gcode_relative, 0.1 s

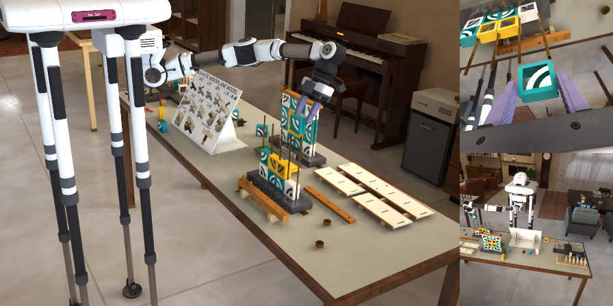R 554 -525 326, -44 0 -90, 0 -100 0, 53. Base. Camera -382 -1690 883, 45 79 -43, 87 -49 2

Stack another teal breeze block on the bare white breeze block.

G91 G1 X-0.4 Y1.3 Z-2.7 A0.0 B0.0 C0.0 S43.7
